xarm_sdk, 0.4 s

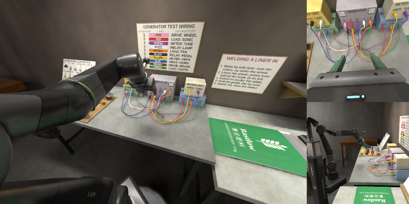R 282 -368 230, 31 -54 -78, -86 -50 0, 78. Base. Head -42 34. Camera -105 -60 500, 61 -56 -57, -67 -74 0
arm.set_servo_cartesian([281.6, -368.1, 229.8, -179.9, -38.4, -59.9])
arm.set_gripper_position(604)
base.move(0.0, 0.0, 0.0)
head.move(-42.3, 34.5)

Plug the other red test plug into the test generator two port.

arm.set_servo_cartesian([279.1, -365.8, 230.2, -179.9, -38.0, -59.8])
